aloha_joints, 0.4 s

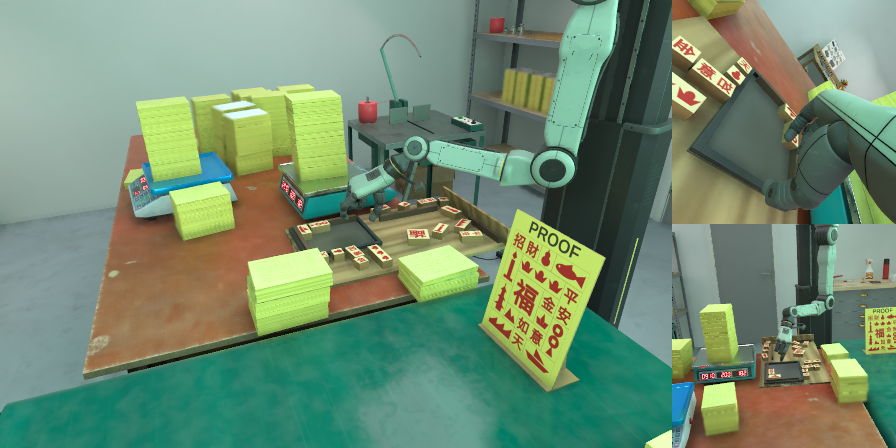R joints 60 -4 100 21 -52 -52, 387 -406 845, 4 -33 -94, 93 -33 15, 41, tips 20 15 146, 20 96 145, 8 52 89, -13 48 80. Torso joints 739. Base. Camera 1111 614 1439, -48 -76 -44, -83 55 -4
[1.050, -0.063, 1.753, 0.371, -0.915, -0.902, 0.35, 0.020, 0.015, 0.146, 0.020, 0.096, 0.145, 0.008, 0.052, 0.089, -0.013, 0.048, 0.080, 0.739, 0.000, 0.000, 0.000]

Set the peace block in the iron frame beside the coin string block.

[1.178, -0.303, 2.000, 0.415, -1.055, -0.897, 0.36, 0.018, 0.015, 0.143, 0.020, 0.098, 0.144, 0.007, 0.052, 0.090, -0.013, 0.048, 0.080, 0.739, 0.000, 0.000, 0.000]
